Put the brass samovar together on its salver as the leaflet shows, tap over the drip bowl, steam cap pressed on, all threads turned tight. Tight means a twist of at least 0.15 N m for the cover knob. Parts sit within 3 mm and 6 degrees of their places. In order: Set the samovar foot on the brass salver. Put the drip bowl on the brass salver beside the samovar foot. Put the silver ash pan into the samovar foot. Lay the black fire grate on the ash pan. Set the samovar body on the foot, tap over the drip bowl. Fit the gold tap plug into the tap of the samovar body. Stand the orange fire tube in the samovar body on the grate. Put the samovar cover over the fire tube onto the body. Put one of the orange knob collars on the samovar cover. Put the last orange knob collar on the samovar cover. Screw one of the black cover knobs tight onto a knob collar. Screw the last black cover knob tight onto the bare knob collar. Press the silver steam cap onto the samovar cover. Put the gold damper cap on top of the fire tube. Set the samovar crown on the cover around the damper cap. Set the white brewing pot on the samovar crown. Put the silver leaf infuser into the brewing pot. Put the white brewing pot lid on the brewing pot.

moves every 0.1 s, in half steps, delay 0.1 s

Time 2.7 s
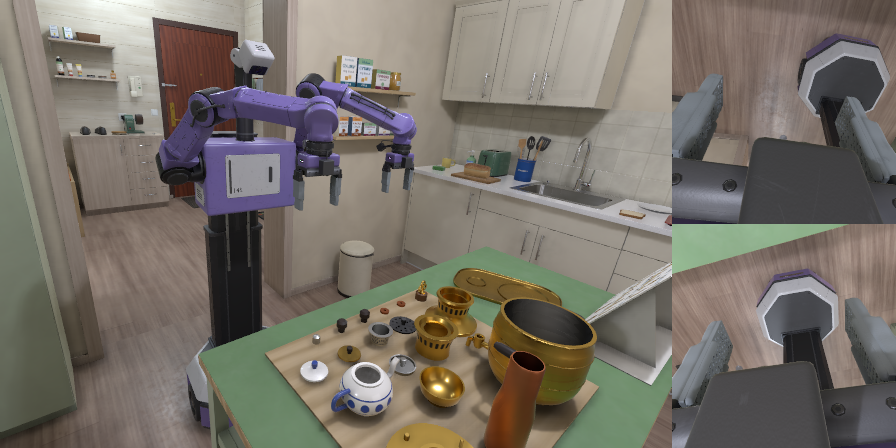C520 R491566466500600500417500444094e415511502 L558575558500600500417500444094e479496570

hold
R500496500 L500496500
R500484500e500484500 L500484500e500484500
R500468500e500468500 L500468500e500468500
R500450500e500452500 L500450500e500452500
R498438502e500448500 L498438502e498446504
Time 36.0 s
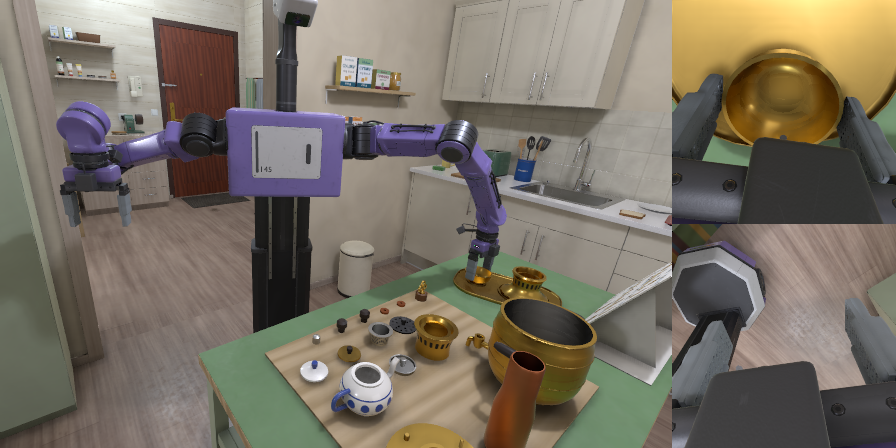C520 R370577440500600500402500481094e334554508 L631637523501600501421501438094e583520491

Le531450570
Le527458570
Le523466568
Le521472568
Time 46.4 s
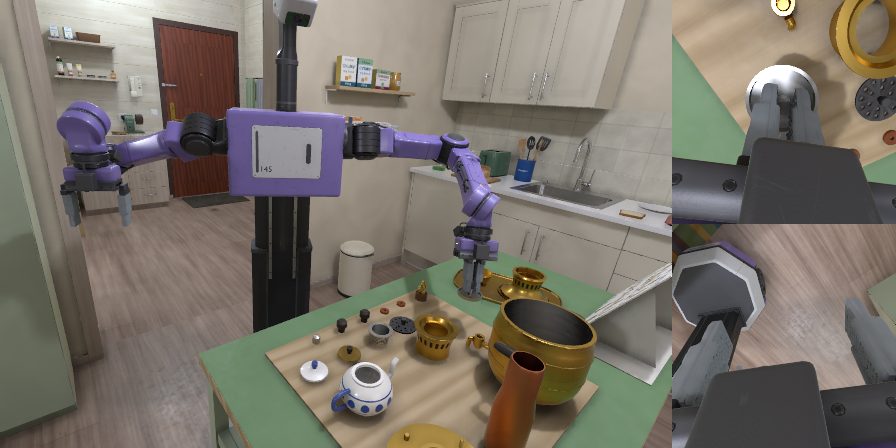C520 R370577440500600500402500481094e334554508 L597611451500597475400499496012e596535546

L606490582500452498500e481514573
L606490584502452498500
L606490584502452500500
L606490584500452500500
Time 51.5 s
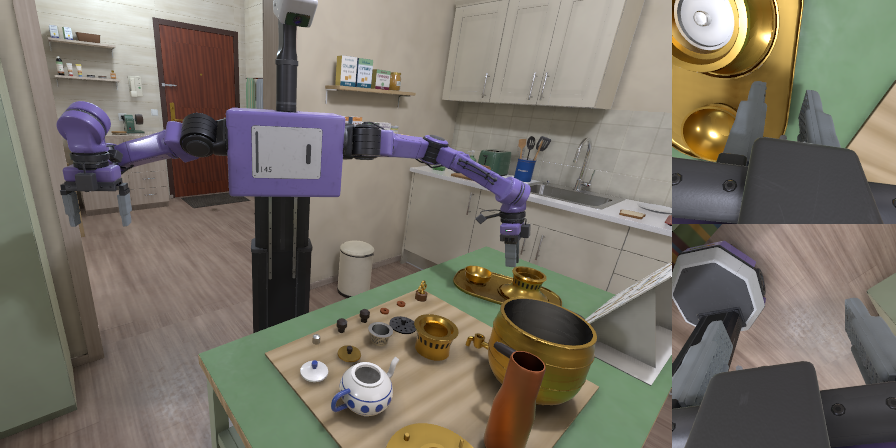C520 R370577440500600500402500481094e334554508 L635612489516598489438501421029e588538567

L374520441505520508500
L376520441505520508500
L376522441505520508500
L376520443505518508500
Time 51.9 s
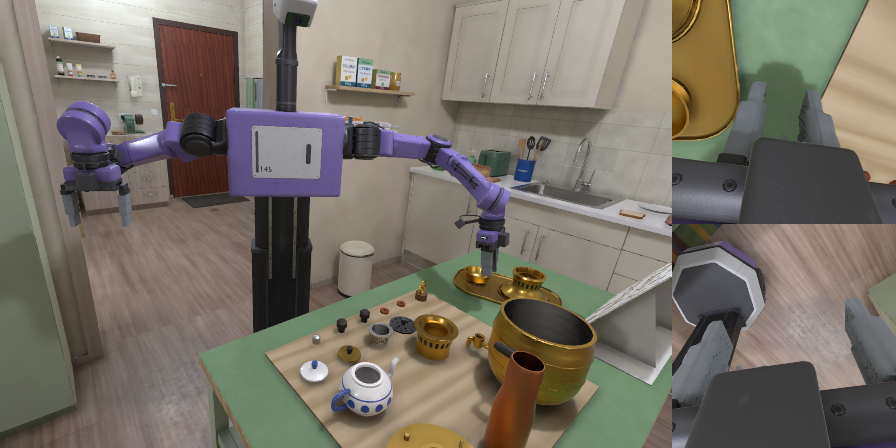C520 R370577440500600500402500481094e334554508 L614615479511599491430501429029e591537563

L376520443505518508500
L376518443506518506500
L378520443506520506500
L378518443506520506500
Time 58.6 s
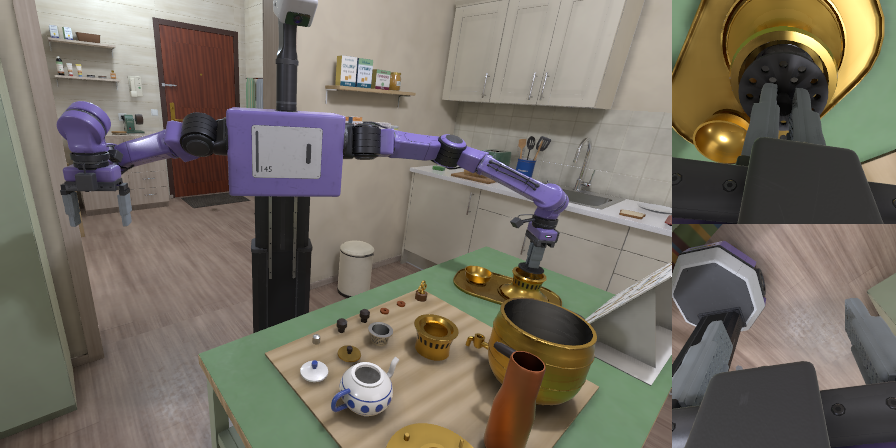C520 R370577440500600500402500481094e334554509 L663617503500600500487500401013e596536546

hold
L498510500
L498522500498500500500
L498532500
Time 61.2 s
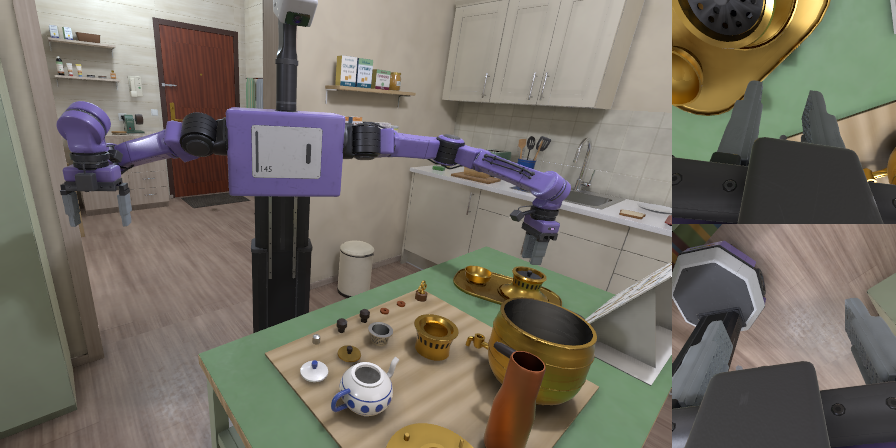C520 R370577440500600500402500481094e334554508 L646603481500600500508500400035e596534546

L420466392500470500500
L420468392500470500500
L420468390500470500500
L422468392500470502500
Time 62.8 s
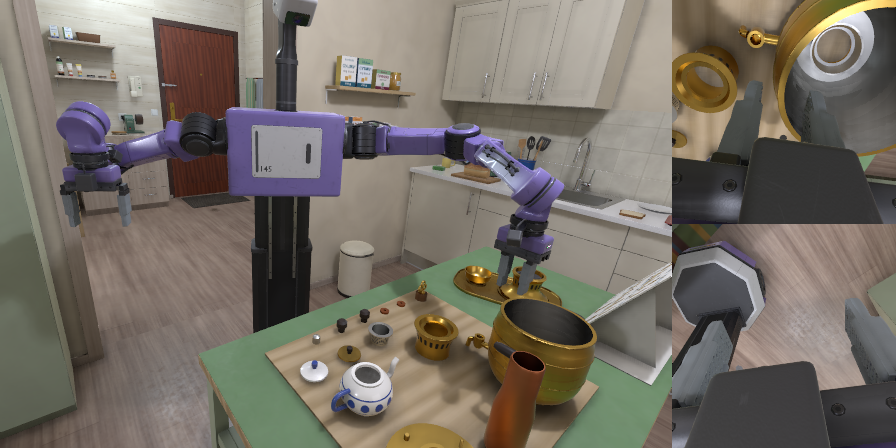C520 R370577440500600500402500481094e334554509 L602594420500600500561500421035e590524502

hold
hold
hold
hold
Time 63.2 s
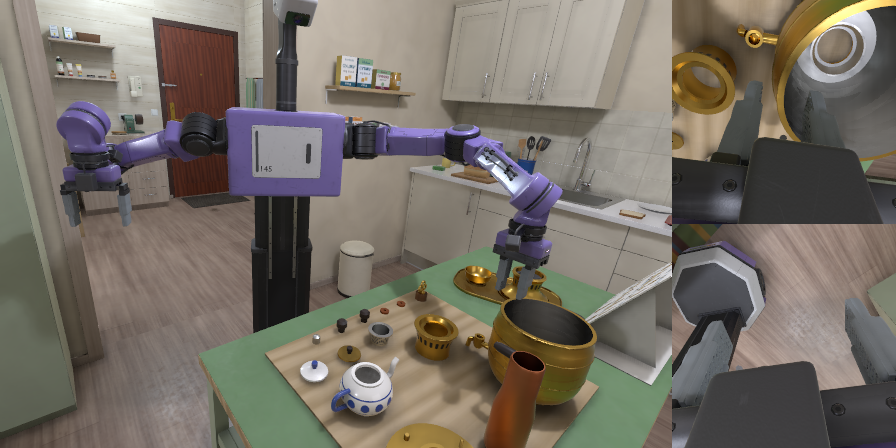C520 R370577440500600500402500481094e334554509 L602595420500600500562500421035e590525502

L500516504
L498536504
L498562504
L500576502
L500576502
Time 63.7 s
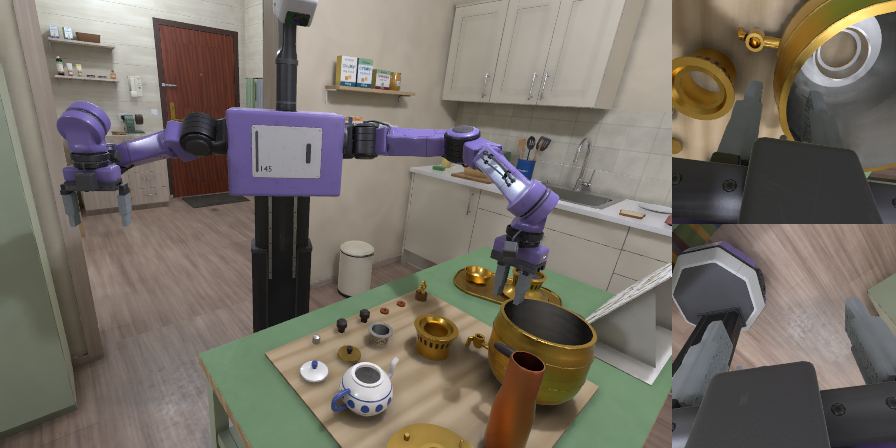C520 R370577440500600500402500481094e334554509 L601602421500600500562500421035e589527501

L500566500
L500548500e498524494
L500532500
L500516500
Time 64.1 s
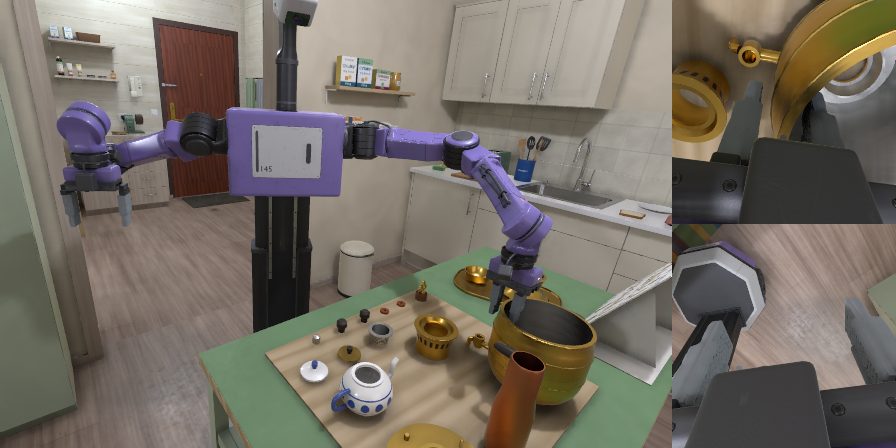C520 R370577440500600500402500481094e334554509 L601613421500600500562500421035e589531499

hold
L500502500
hold
L500500500500500500465
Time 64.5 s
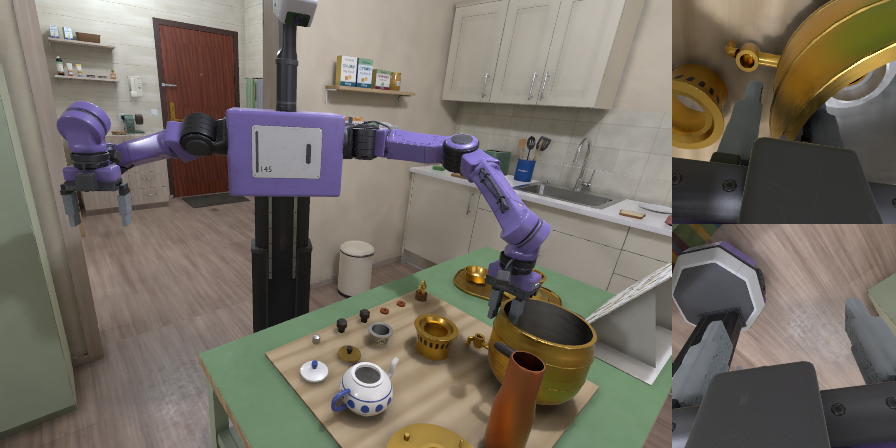C520 R370577440500600500402500481094e334554508 L601614421500600500562500421035e589531499

hold
hold
hold
L500490500
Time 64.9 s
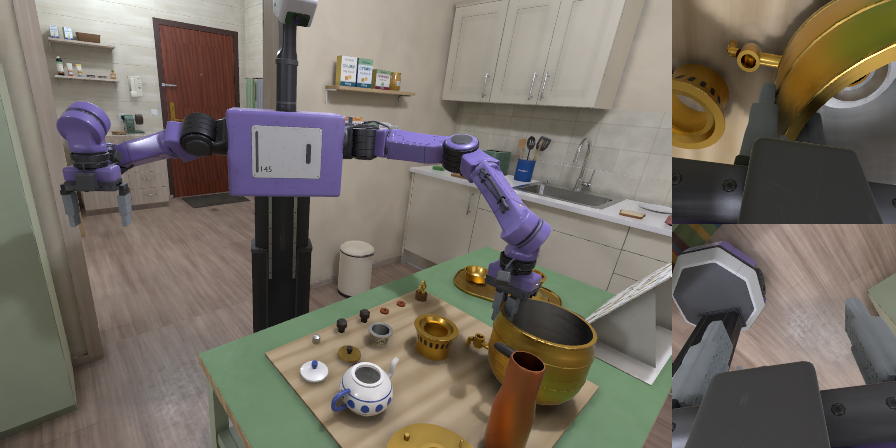C520 R370577440500600500402500481094e334554508 L601614421500600501561501421015e588531499

L502474500
L508448507
L519418517496498498500
L539406537494494496500
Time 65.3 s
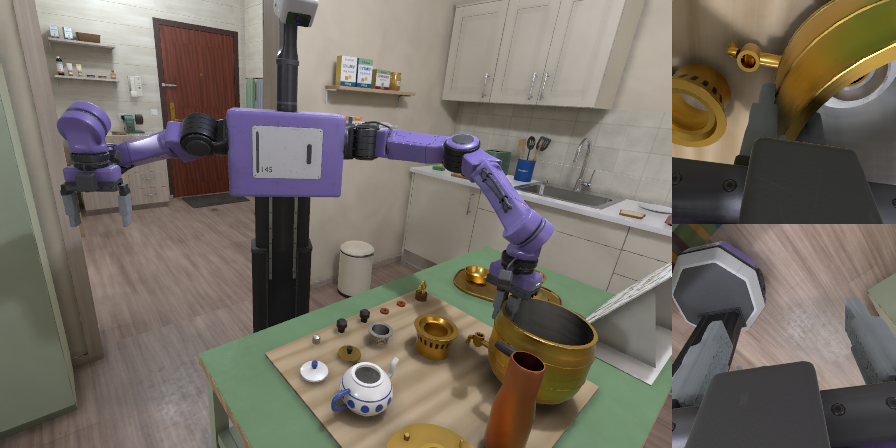C520 R371577439500600500402500481094e334554508 L603610422498600504562504421015e589529500

L562406563492492495500
L578426584492488495500
L587442597492488495500
L587454605492486495500
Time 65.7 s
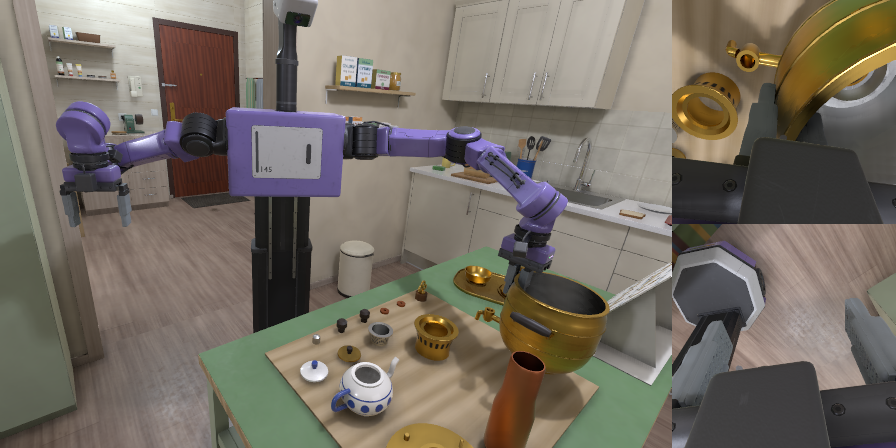C520 R370577439500600500402500481094e334554508 L612599432498600503565503424015e594526513

L582456608494486496500
L574456612494486494500
L568454613494488494500
L562454617494488494500
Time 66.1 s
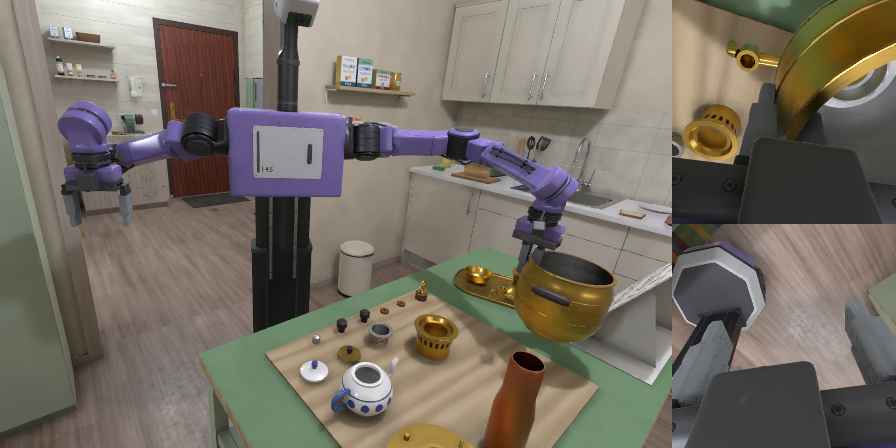C520 R371576439500600500402500481094e334554508 L627594451498600503571504430015e597528530

L557454620494488496500
L553456622494486494500
L547456626494486494500e483542603
L541456627494486494500
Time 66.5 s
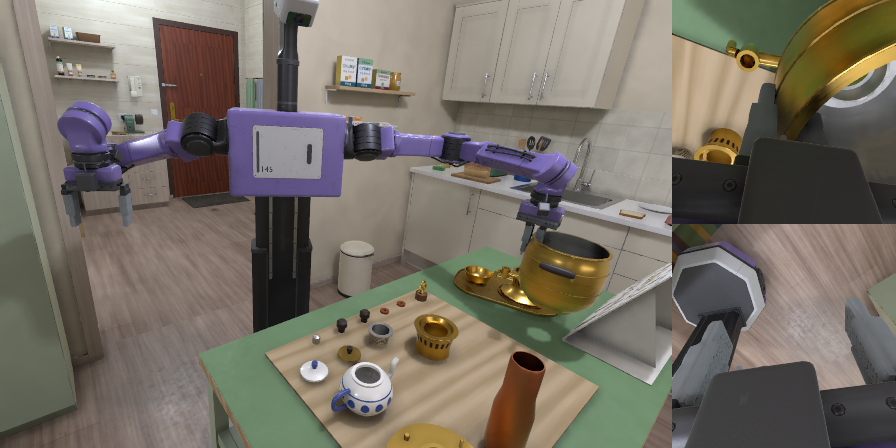C520 R371576440500600500402500481094e334554508 L637588472498600503576504436015e596534546

L535454631494488494500
L529454630494488494500
L523456632494488494500
L515470623494488494500
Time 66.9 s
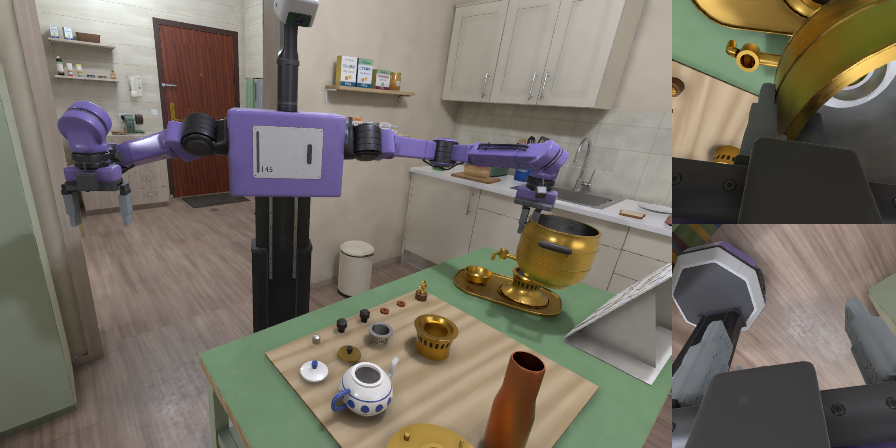C520 R371576440500600500402500481094e334554508 L643583494497600502581503442015e592540560

L510494609494490494500
L504516581496492494500
L500528552
L498526524
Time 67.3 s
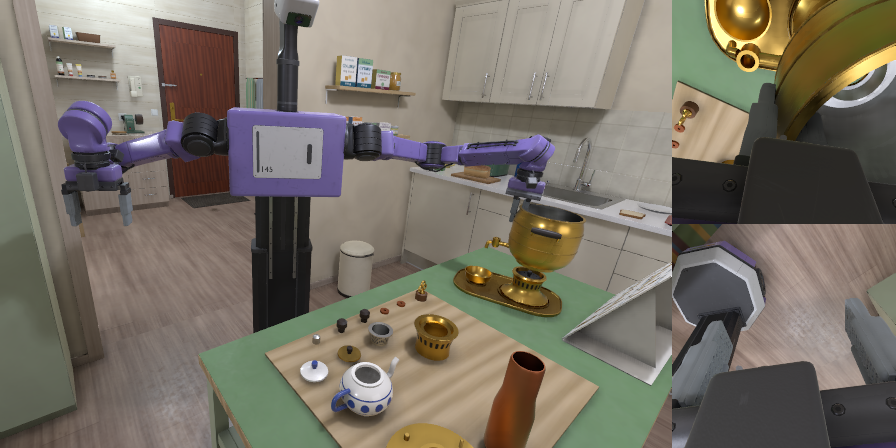C520 R371576440500600500402500481094e334554508 L645584512497600502585504447015e587544569

L499518510
L498506502
hold
hold
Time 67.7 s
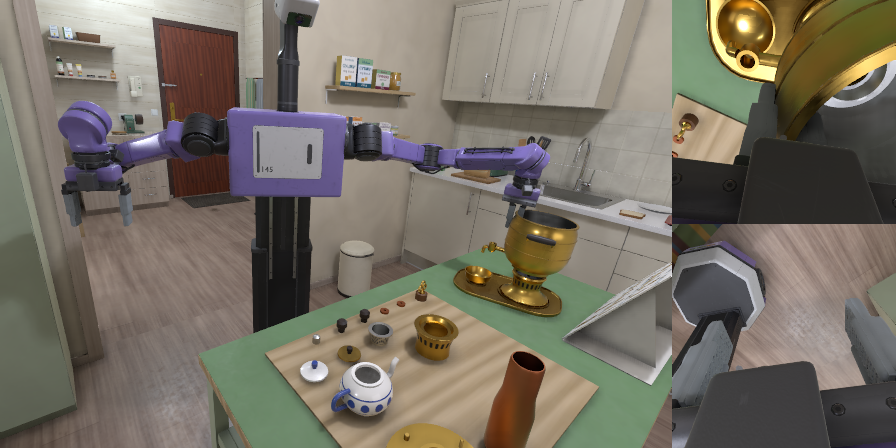C520 R371576440500600500402500481094e334554508 L646590514497600502585504447015e586545570

L498486500495500492500
L498486498495500490500
L498486498493500489500
hold
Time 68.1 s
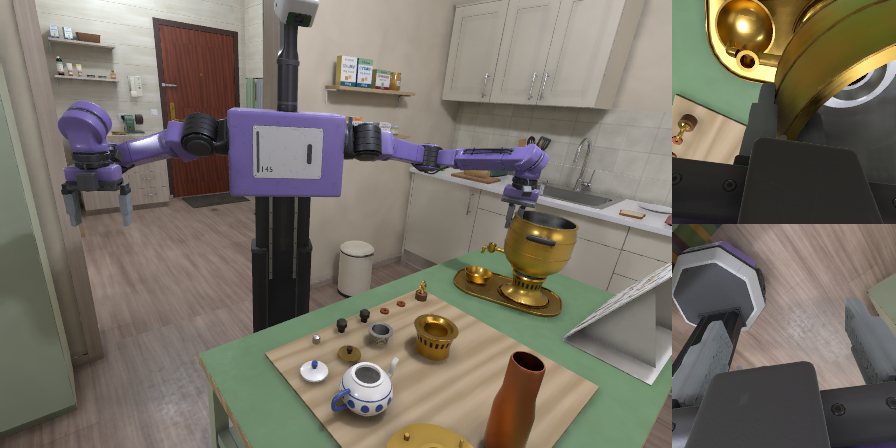C520 R371576440500600500402500481094e334554508 L646590514498600502585503447015e585546571

L496486500493500491500
hold
hold
L498488500497500492500
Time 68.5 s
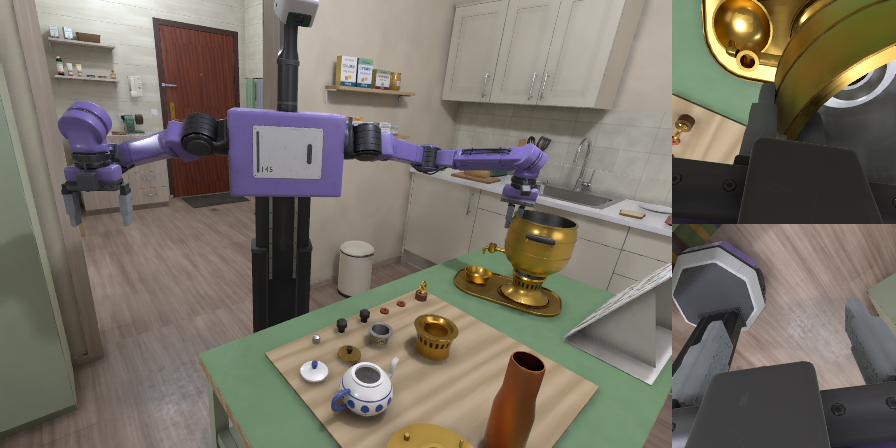C520 R371576440500600500402500481094e334554508 L645590514499600500585501447015e585546571

hold
hold
hold
hold
hold
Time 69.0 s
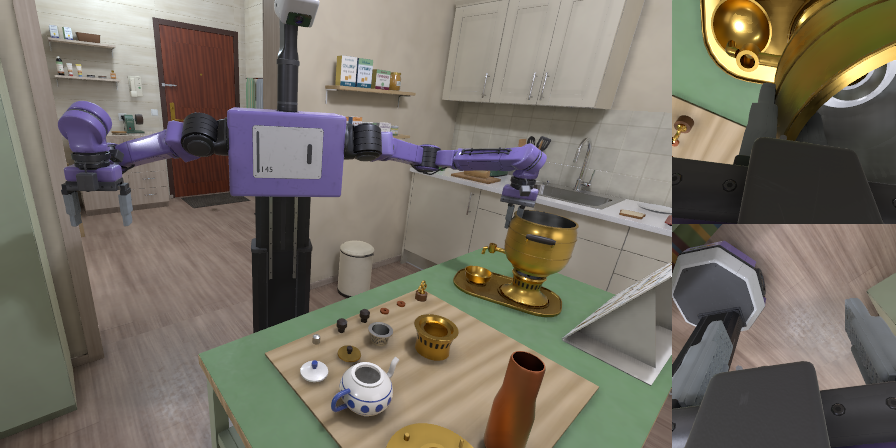C520 R371576440500600500402500481094e334554508 L645590514499600500585501447015e585546571

L496482498
L494482498495500492500e500508500
Le500506498
hold
hold
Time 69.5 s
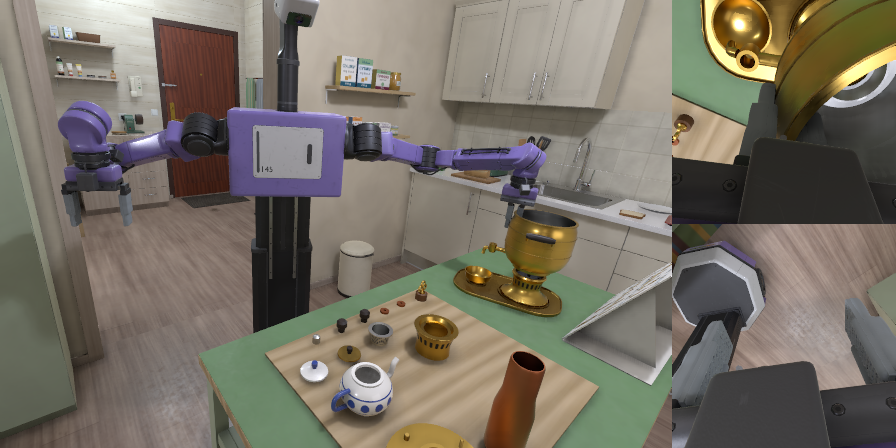C520 R371576440500600500402500481094e334554508 L645589514500600500585500447015e585547571

hold
hold
L498490500
L498494500
hold
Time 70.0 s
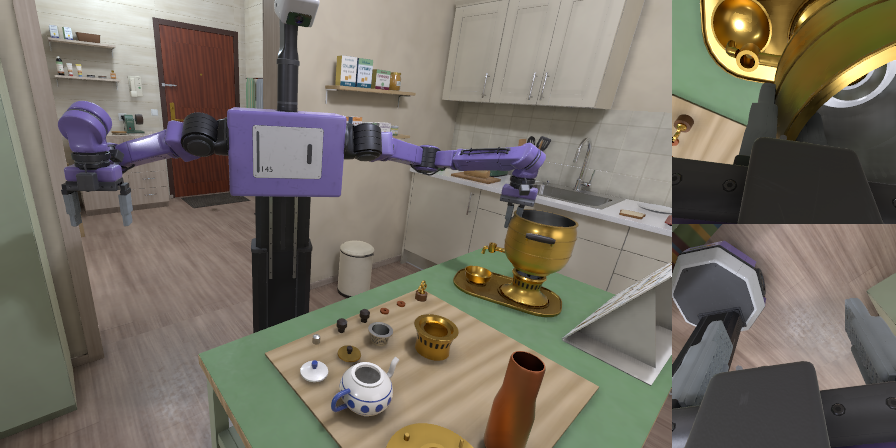C520 R371576440500600500402500481094e334554508 L645590514500600500585500447015e584547572

hold
hold
hold
L496496498
L498506498
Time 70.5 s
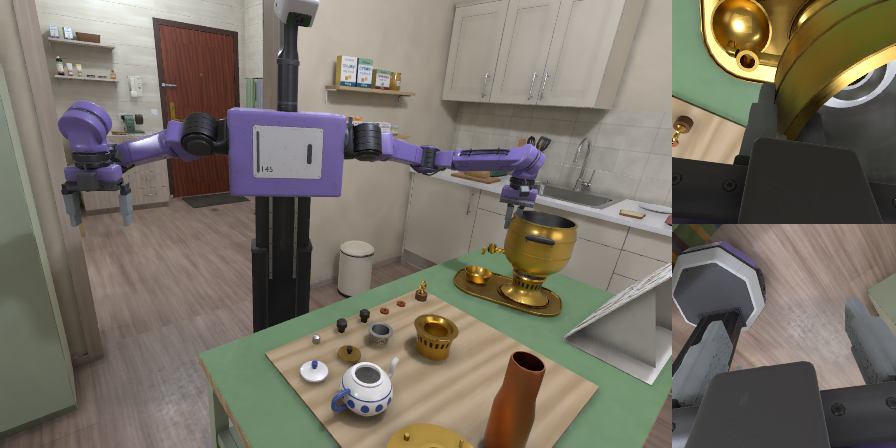C520 R371576440500600500402500481094e334554508 L645590514500600500585500447015e584547572

L498514498
L498516500
L498510500
L496502500
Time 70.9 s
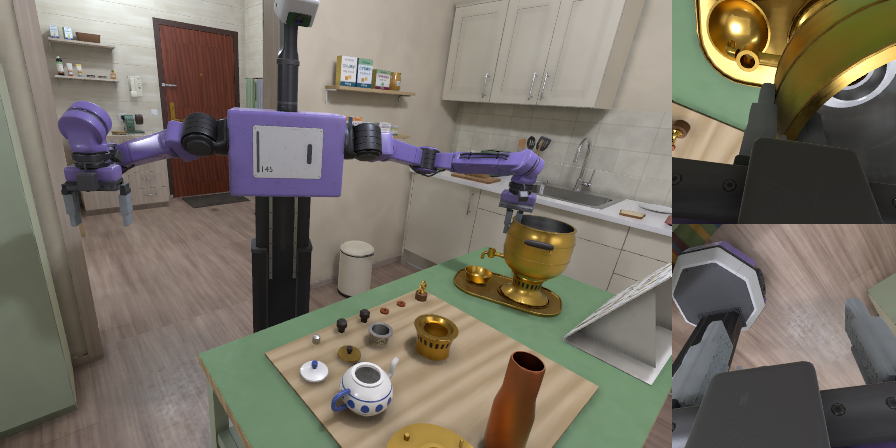C520 R371576440500600500402500481094e334554508 L645595514500600500585500447015e584548572

L496494500
hold
hold
hold
hold
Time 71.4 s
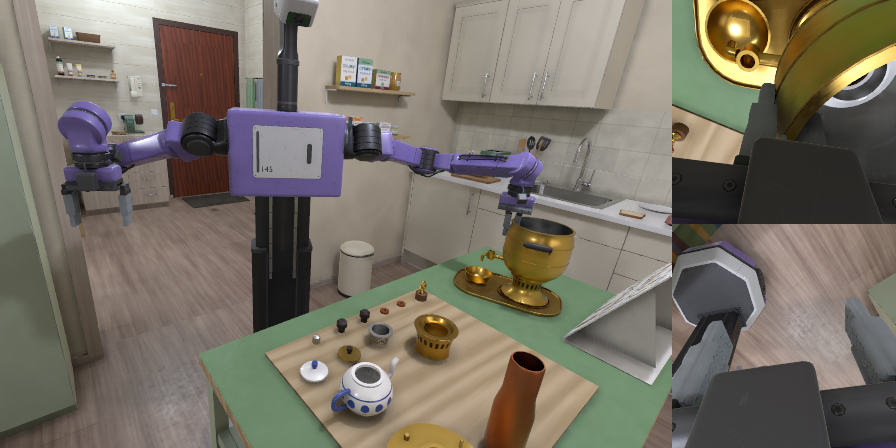C520 R371576440500600500402500481094e334554508 L645596514500600500585500447015e584549572

L498496498500500500518
hold
L498502502
hold
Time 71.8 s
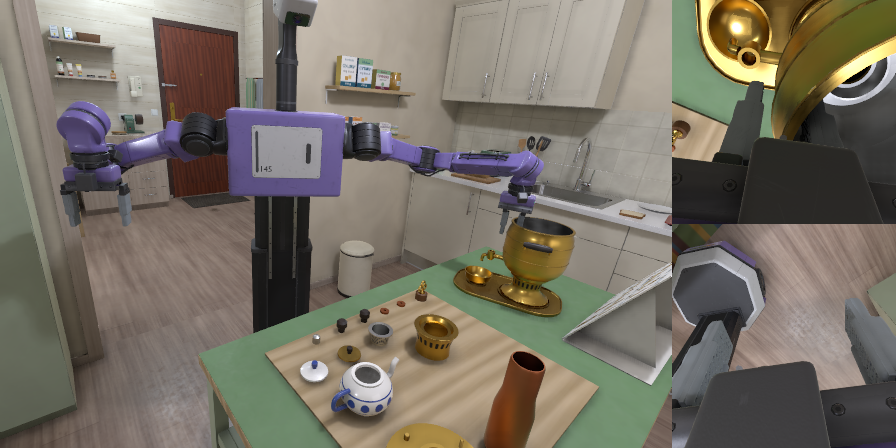C520 R370577440500600500402500481094e334554509 L644595514500600500585500447033e584548571

L502500502
L502486500e500504498
L500464500
L498432500
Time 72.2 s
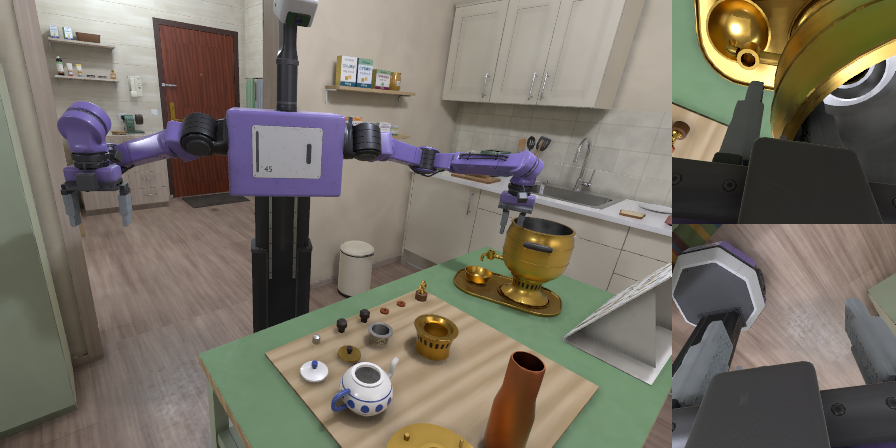C520 R370577440500600500402500481094e334554509 L645593514500600500585500447033e584548571

L496406500
L488388497500502500500
L476388492
L453418483500506502500e501446512
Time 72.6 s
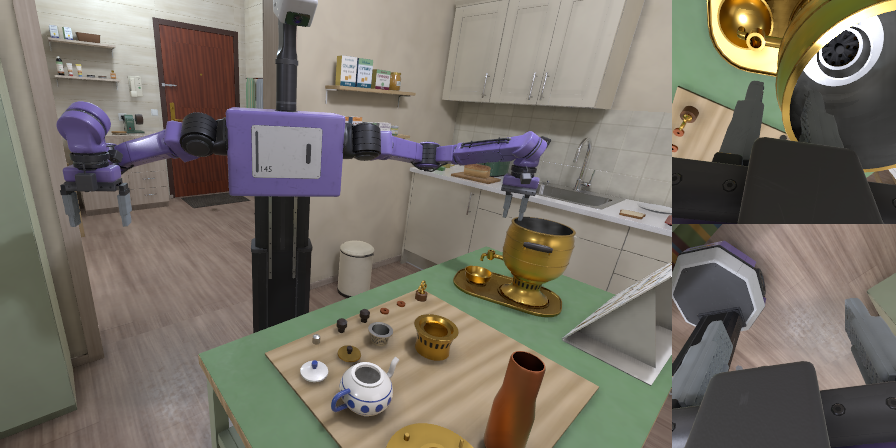C520 R370577440500600500402500481094e334554508 L643576514501600499584499446033e585542571

L432458473500510502500e490446525
L412510468502512502500e482460533
L402546463502514502493e478488532
L398572463500514502500e478512526
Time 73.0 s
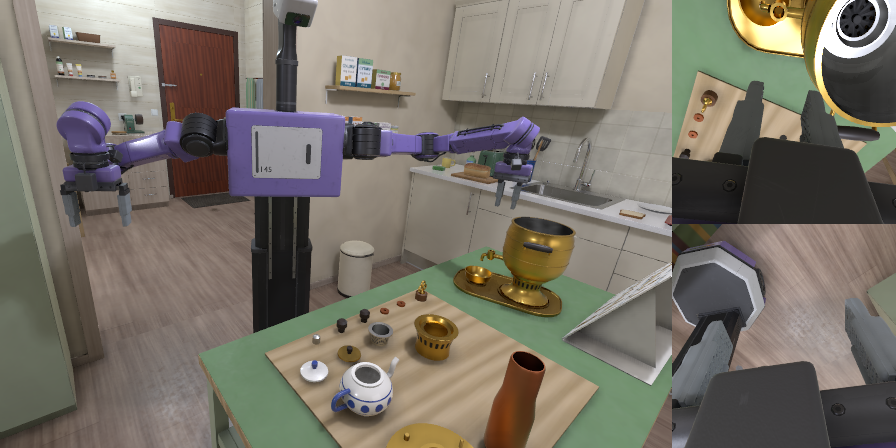C520 R370577440500600500402500481094e334554508 L630573509501600500581499441026e583536576

L396580462500516502500
L394582462500516502500
L394580462500516502500
L395580460500516502500
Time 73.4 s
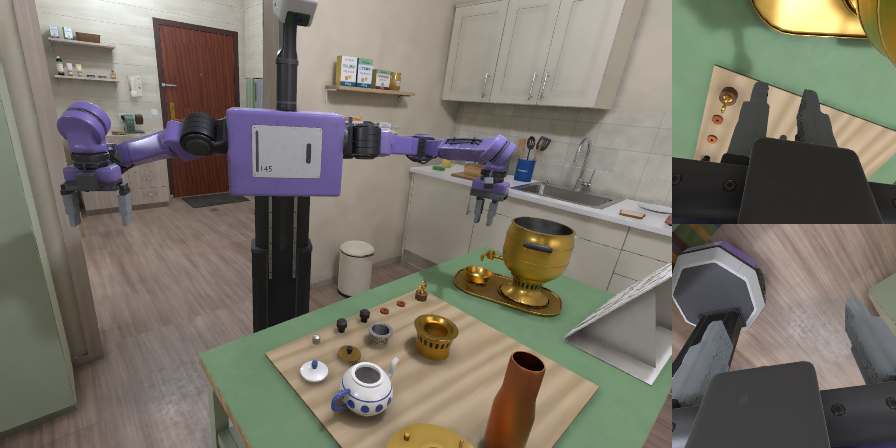C520 R370577440500600500402500481094e334554509 L613587503501600500575500434026e580538579

L394580462498516502500e498514498
L394580462498516502500e502516494
L396578462498516500500e509514487
L396578462500516500500e518510477
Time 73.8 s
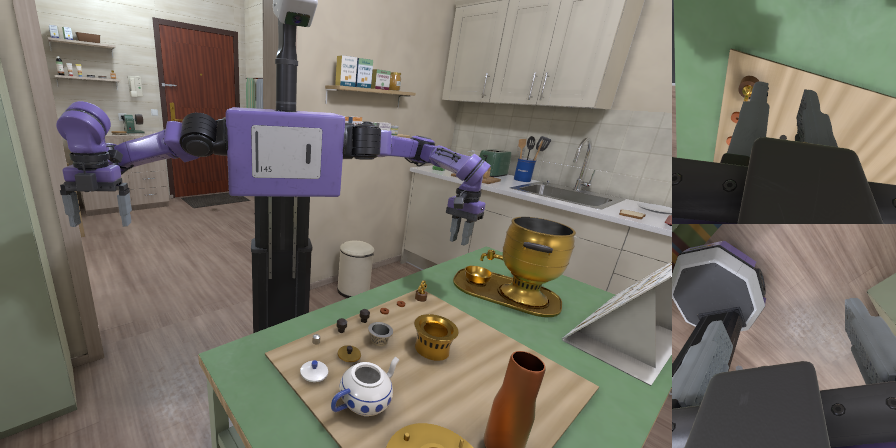C520 R370577440500600500402500481094e334554508 L595601496500600500569500427026e581541579

L398576463500516500500
L410570467500514502500
L426564473498510502500
L447556480498506502500
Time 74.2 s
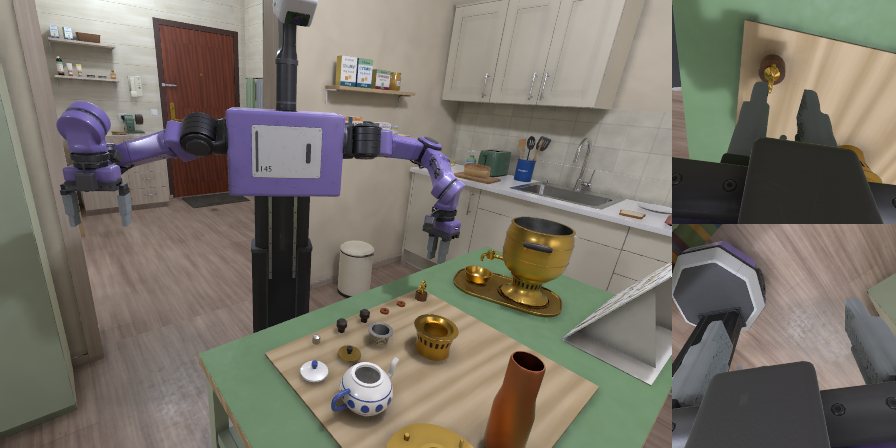C520 R370577440500600500402500481094e334554509 L579613490500600500562500422026e585541572

L467548488498504500500
L482534495
L492522497
L496512500
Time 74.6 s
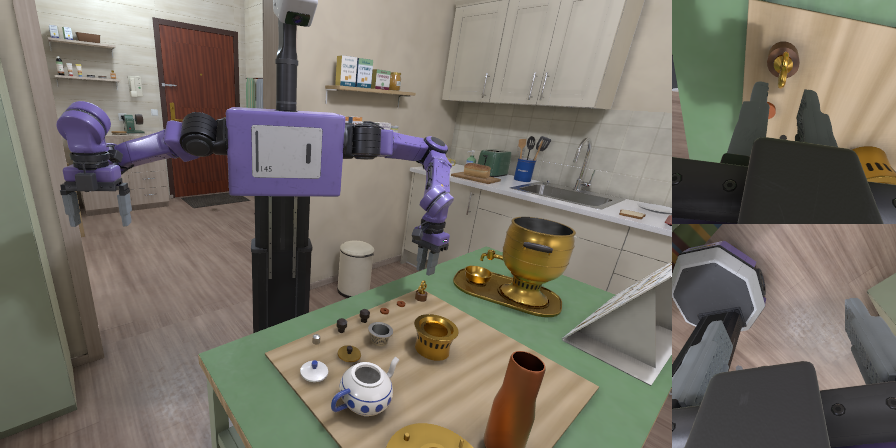C520 R370577440500600500402500481094e334554509 L574620489500600500561500421026e588540568

hold
hold
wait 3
L502502500
L504504500
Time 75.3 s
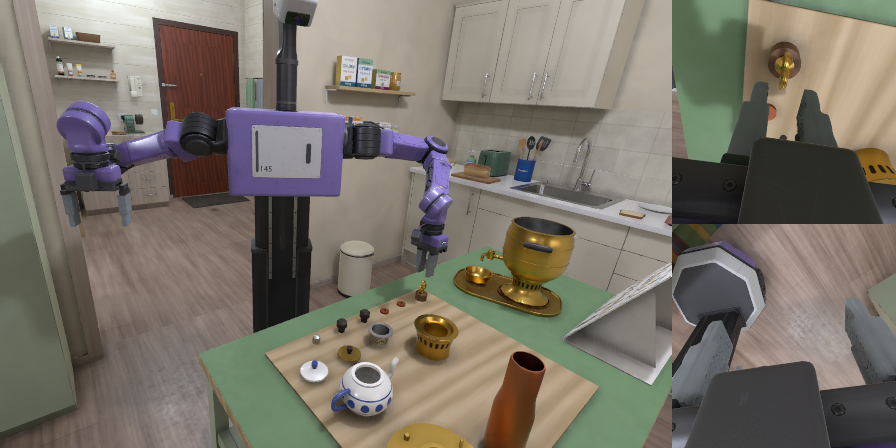C520 R370577440500600500402500481094e334554509 L574621489500600500561500421026e588540568

hold
hold
hold
L500510500500498500500
L500522502
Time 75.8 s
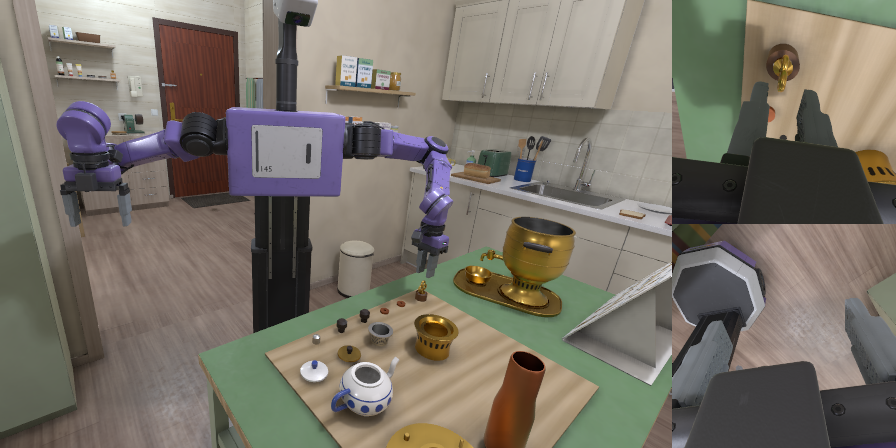C520 R370577440500600500402500481094e334554509 L575622489500600500561500421026e588540567

L502532502
L502534502500498500500
L502528502
L500520500
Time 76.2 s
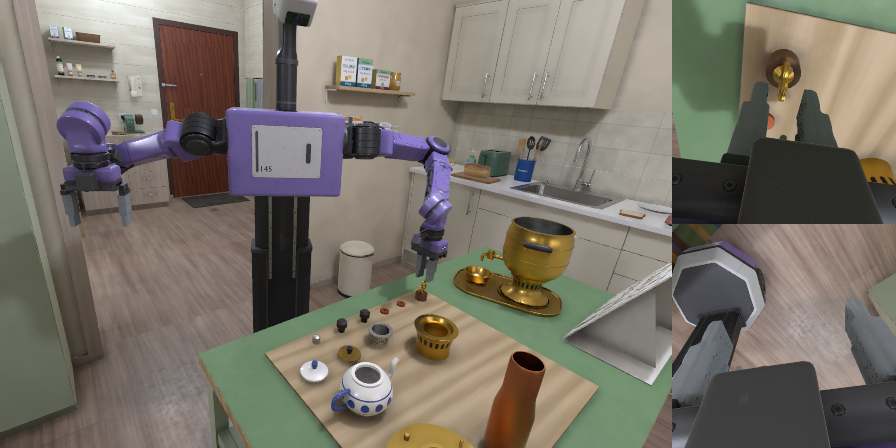C520 R370577440500600500402500481094e334554509 L575627489500600500562500421026e589540565

L500510500
hold
hold
hold
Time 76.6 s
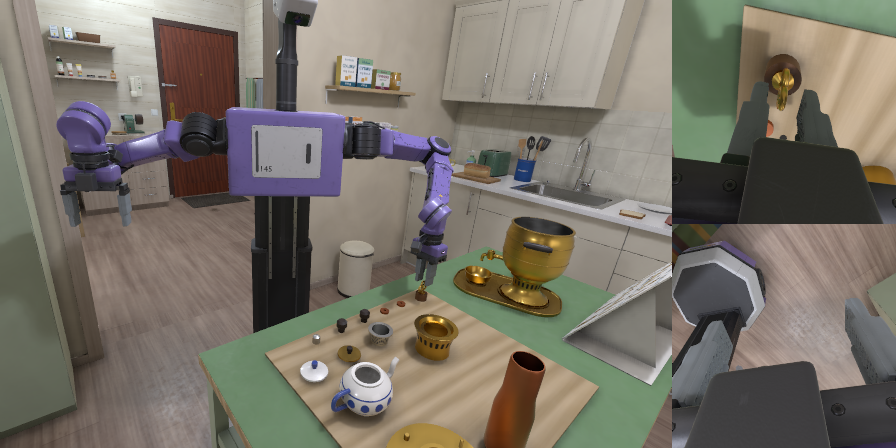C520 R370577440500600500402500481094e334554509 L575629489500600500562500422026e589540565

L500500500500500500474
hold
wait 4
L500492500
L500476500
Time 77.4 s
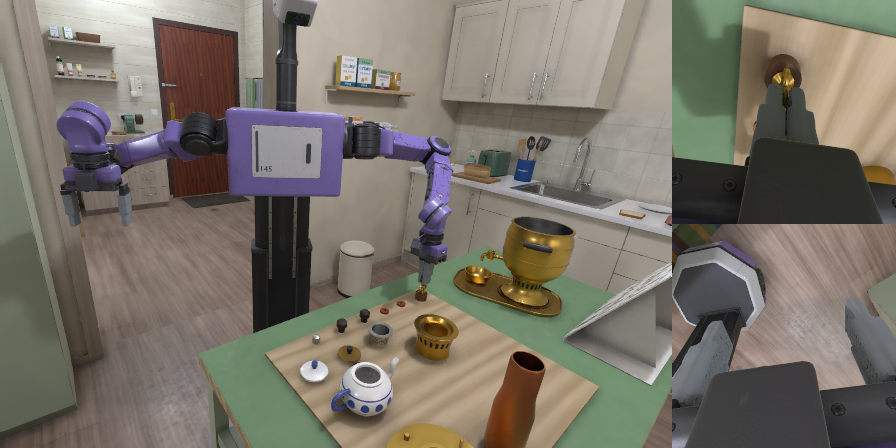C520 R370577440500600500402500481094e334554509 L575629489500600500562500422005e589540565

L502448502
L506416504
L523400514500496500500
L550400526502492500500
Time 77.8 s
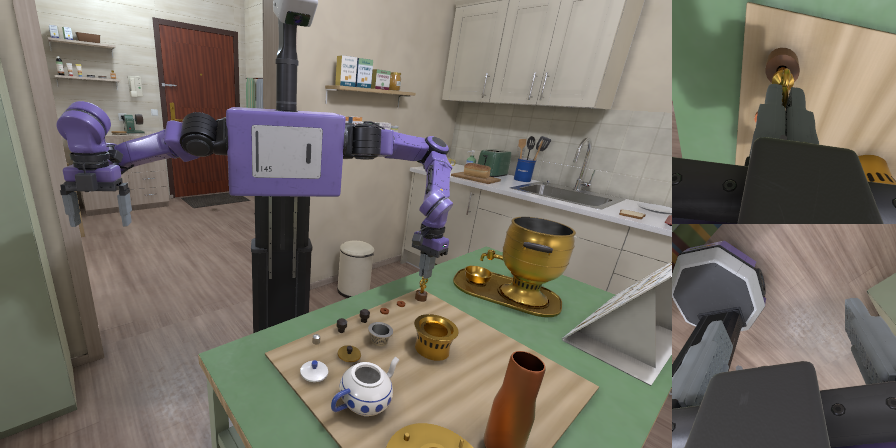C520 R370577440500600500402500481094e334554509 L576619489500600499562499422005e586540571

L577412540502486500500e460506555
L597420547502484500500e460508551
L605426552500484500500
L608426554500482500500
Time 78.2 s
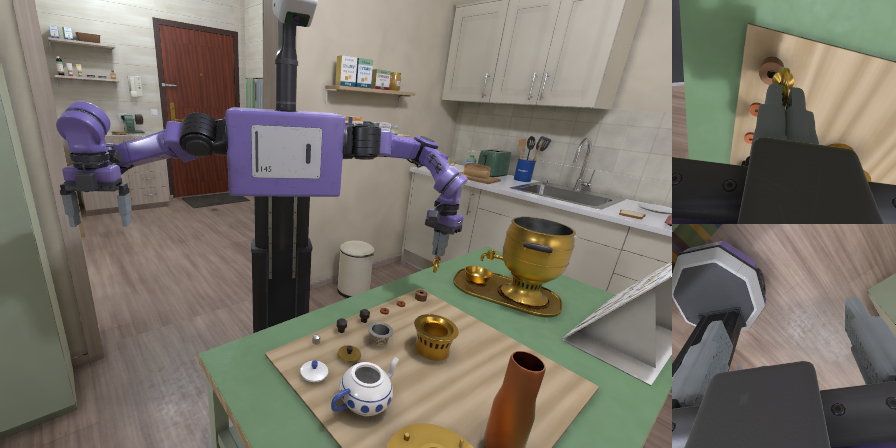C520 R370577440500600500402500481094e334554508 L588604496500600500568500427005e579541580

L606426554502482500500
L606426554502482500500
L606428554502484500500e495488508
L608428554500484500500e502492498
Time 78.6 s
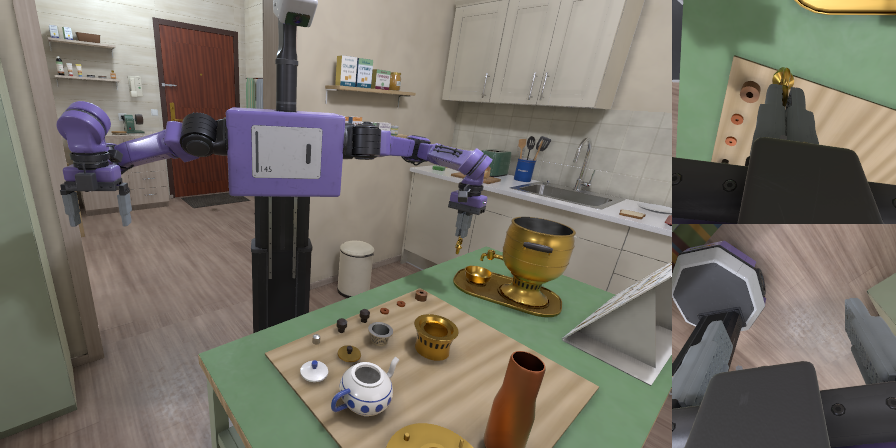C520 R370577440500600500402500481094e334554508 L606591505500600500575500434005e577539583

L606430554500482500500
L605432552500482498500
L599456549500484498500
L591492545502486498500e515502483
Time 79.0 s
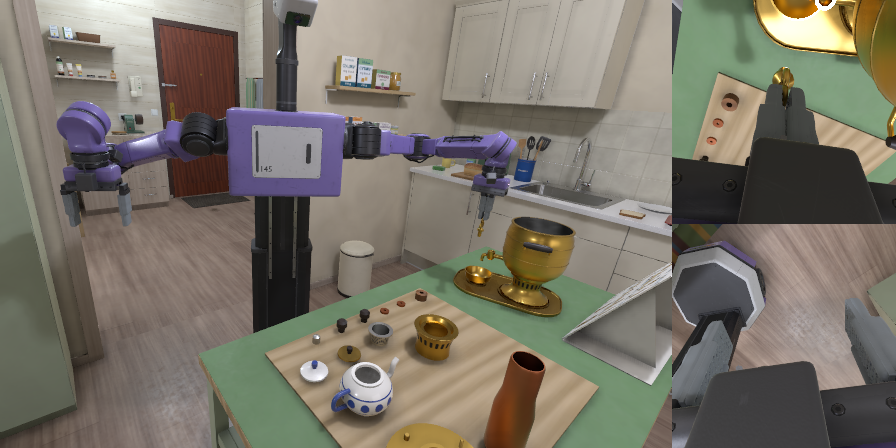C520 R370577440500600500402500481094e334554509 L625579514499600499581500442005e578537582

L572536535502490498500
L546568523
L523578512500498498500
L510572505
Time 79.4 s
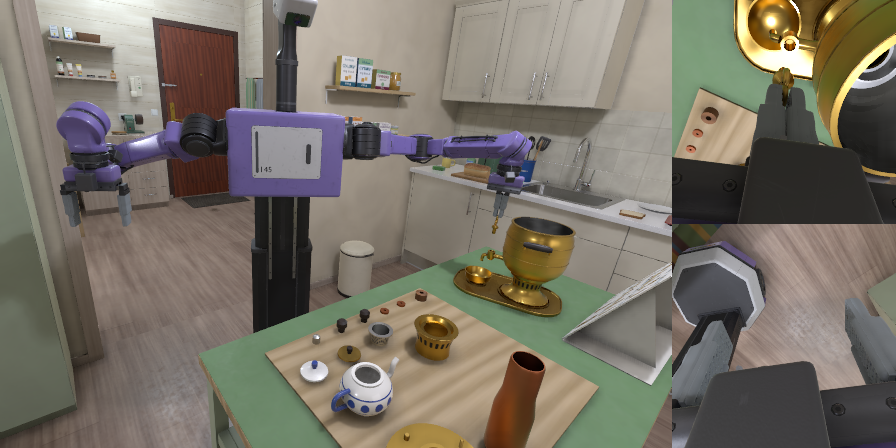C520 R370577440500600500402500481094e334554508 L636585519499600500585501447005e579540580

L502554500
L500536498e498518498
L498520498
hold
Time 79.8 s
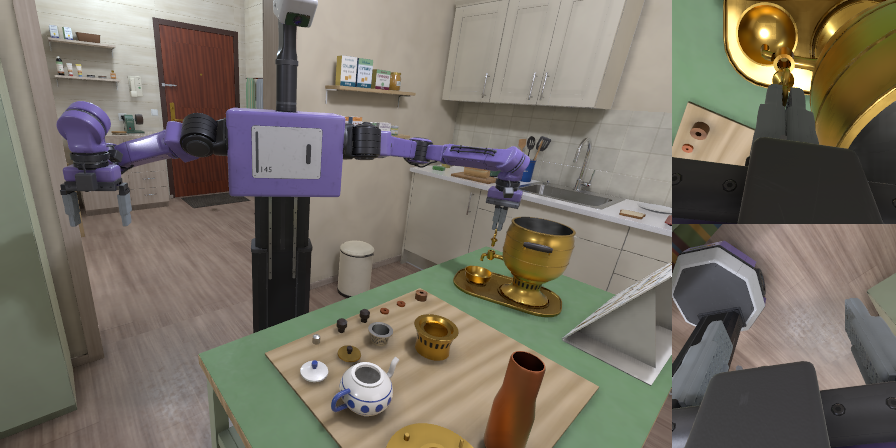C520 R370577440500600500402500481094e334554508 L637594520500600500585500447005e579543580

hold
hold
hold
L500512502
L502526502
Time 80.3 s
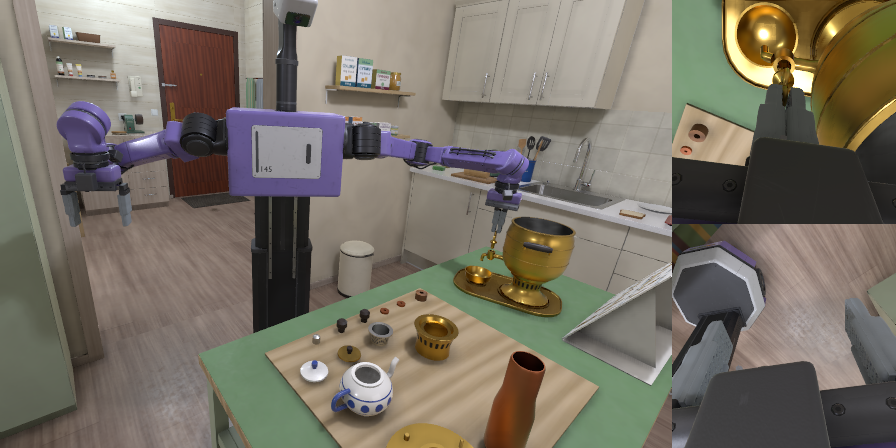C520 R370577440500600500402500481094e334554508 L637595519500600500585500447005e579543580

L502538502
L502538502500500498500
L500532500
L498522500
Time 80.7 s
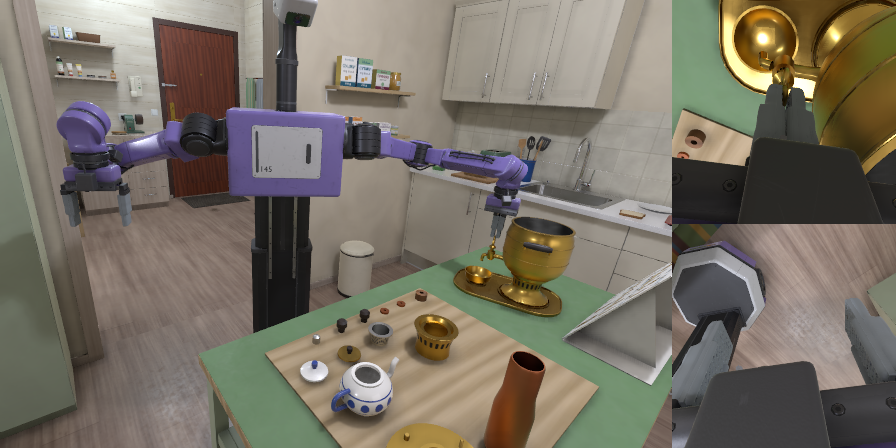C520 R370577440500600500402500481094e334554508 L637601520500600500585500447005e579544580

L500512500
hold
hold
hold
